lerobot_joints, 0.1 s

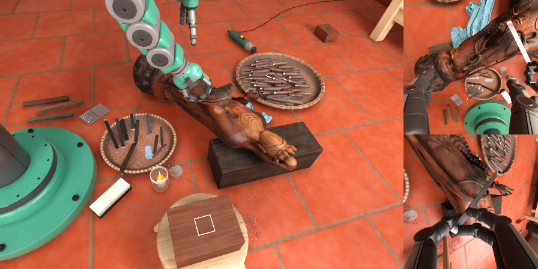R joints -16 36 -5 15 37 -8 -16, 722 20 339, 58 5 -81, 81 2 58, 0, tips 0 -20 142, 12 0 142, -12 -13 125. L joints -1 30 2 14 0 12 87, 707 234 457, 0 0 -100, 0 -100 0, 126, tips 0 75 145, 12 -74 147, -12 -74 147. Camera 542 -563 879, 18 60 -78, 97 -23 5
{"right_j1.pos": -15.7, "right_j2.pos": 35.9, "right_j3.pos": -5.3, "right_j4.pos": 14.6, "right_j5.pos": 37.4, "right_j6.pos": -8.2, "right_j7.pos": -16.5, "right_grip.pos": 0, "right_thumb_x.pos": 0.0, "right_thumb_y.pos": -20.4, "right_thumb_z.pos": 142.4, "right_index_x.pos": 11.5, "right_index_y.pos": -0.3, "right_index_z.pos": 141.8, "right_middle_x.pos": -11.5, "right_middle_y.pos": -13.0, "right_middle_z.pos": 125.3, "left_j1.pos": -0.7, "left_j2.pos": 30.1, "left_j3.pos": 1.8, "left_j4.pos": 13.5, "left_j5.pos": 0.0, "left_j6.pos": 11.9, "left_j7.pos": 87.1, "left_grip.pos": 100, "left_thumb_x.pos": 0.0, "left_thumb_y.pos": 75.2, "left_thumb_z.pos": 145.4, "left_index_x.pos": 11.5, "left_index_y.pos": -74.1, "left_index_z.pos": 146.5, "left_middle_x.pos": -11.5, "left_middle_y.pos": -74.1, "left_middle_z.pos": 146.5}

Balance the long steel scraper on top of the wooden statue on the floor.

{"right_j1.pos": -17.5, "right_j2.pos": 36.7, "right_j3.pos": -4.2, "right_j4.pos": 13.7, "right_j5.pos": 38.4, "right_j6.pos": -8.1, "right_j7.pos": -17.7, "right_grip.pos": 0, "right_thumb_x.pos": 0.0, "right_thumb_y.pos": -8.4, "right_thumb_z.pos": 136.6, "right_index_x.pos": 11.5, "right_index_y.pos": -4.5, "right_index_z.pos": 139.7, "right_middle_x.pos": -11.5, "right_middle_y.pos": -16.9, "right_middle_z.pos": 123.3, "left_j1.pos": -0.7, "left_j2.pos": 30.1, "left_j3.pos": 1.8, "left_j4.pos": 13.5, "left_j5.pos": 0.0, "left_j6.pos": 11.9, "left_j7.pos": 87.1, "left_grip.pos": 100, "left_thumb_x.pos": 0.0, "left_thumb_y.pos": 75.2, "left_thumb_z.pos": 145.4, "left_index_x.pos": 11.5, "left_index_y.pos": -74.1, "left_index_z.pos": 146.5, "left_middle_x.pos": -11.5, "left_middle_y.pos": -74.1, "left_middle_z.pos": 146.5}
